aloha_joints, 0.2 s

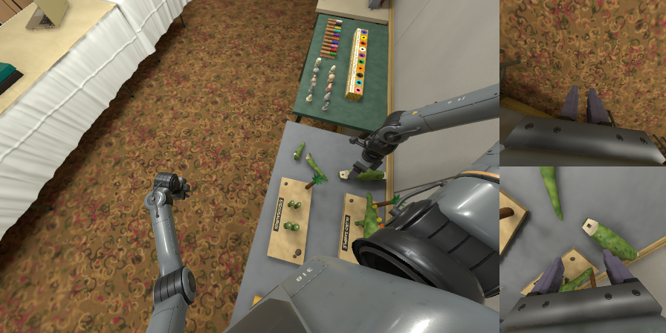R joints -17 114 -48 116 -32 -1 -80, 146 -575 149, -19 -5 -98, 13 -99 3, 74. L joints 22 -2 -9 66 -33 -87 -78, 531 133 30, 0 0 -100, 87 -50 0, 20. Torso joints 566. Base. Camera 206 -31 854, 30 -20 -93, -56 -83 0
[0.381, -0.034, -0.161, 1.144, -0.576, -1.515, -1.359, 0.21, -0.294, 1.990, -0.846, 2.019, -0.566, -0.010, -1.394, 0.78, 0.566, 0.000, 0.000, 0.000]

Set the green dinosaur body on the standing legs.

[0.381, -0.034, -0.161, 1.144, -0.576, -1.515, -1.359, 0.21, -0.337, 1.979, -0.846, 1.977, -0.544, -0.034, -1.568, 0.78, 0.566, 0.000, 0.000, 0.000]
